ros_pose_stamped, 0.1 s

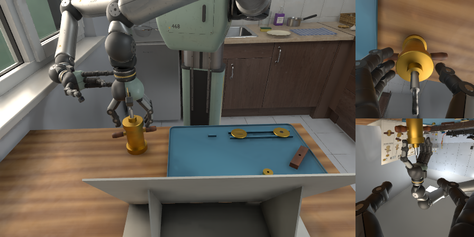R 480 -253 170, 34 94 0, -94 34 0, 80, tips 0 -50 145, 23 102 129, 0 48 147, -23 102 129. L 542 -58 115, -1 -2 -100, 50 -86 1, 72, tips 0 46 145, 23 -44 147, 0 -43 146, -23 -43 147. Base. Camera 1038 292 505, -78 -31 -55, -35 94 -3
right_pose: {position: {x: 0.4797, y: -0.2529, z: 0.1701}, orientation: {x: -0.409, y: 0.577, z: 0.406, w: 0.579}}
right_gripper: {position: 0.0800}
right_thumb: {thumb_x: 0.0000, thumb_y: -0.0500, thumb_z: 0.1446}
right_index: {index_x: 0.0230, index_y: 0.1024, index_z: 0.1291}
right_middle: {middle_x: 0.0000, middle_y: 0.0477, middle_z: 0.1466}
right_ring: {ring_x: -0.0230, ring_y: 0.1024, ring_z: 0.1291}
left_pose: {position: {x: 0.5421, y: -0.0576, z: 0.1152}, orientation: {x: 0.966, y: 0.260, z: -0.008, w: 0.007}}
left_gripper: {position: 0.0720}
left_thumb: {thumb_x: 0.0000, thumb_y: 0.0464, thumb_z: 0.1449}
left_index: {index_x: 0.0230, index_y: -0.0445, index_z: 0.1467}
left_middle: {middle_x: 0.0000, middle_y: -0.0433, middle_z: 0.1465}
left_ring: {ring_x: -0.0230, ring_y: -0.0434, ring_z: 0.1467}
base: {forward: 0.0000, left: 0.0000, turn_left: 0.000}

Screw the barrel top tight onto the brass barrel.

right_pose: {position: {x: 0.4799, y: -0.2529, z: 0.1699}, orientation: {x: -0.409, y: 0.577, z: 0.406, w: 0.579}}
right_gripper: {position: 0.0798}
right_thumb: {thumb_x: 0.0000, thumb_y: -0.0499, thumb_z: 0.1446}
right_index: {index_x: 0.0230, index_y: 0.1025, index_z: 0.1290}
right_middle: {middle_x: 0.0000, middle_y: 0.0483, middle_z: 0.1465}
right_ring: {ring_x: -0.0230, ring_y: 0.1025, ring_z: 0.1290}
left_pose: {position: {x: 0.5427, y: -0.0580, z: 0.1143}, orientation: {x: 0.876, y: 0.482, z: -0.009, w: 0.005}}
left_gripper: {position: 0.0722}
left_thumb: {thumb_x: 0.0000, thumb_y: 0.0459, thumb_z: 0.1449}
left_index: {index_x: 0.0230, index_y: -0.0449, index_z: 0.1467}
left_middle: {middle_x: 0.0000, middle_y: -0.0432, middle_z: 0.1465}
left_ring: {ring_x: -0.0230, ring_y: -0.0436, ring_z: 0.1466}
base: {forward: 0.0000, left: -0.0001, turn_left: 0.000}
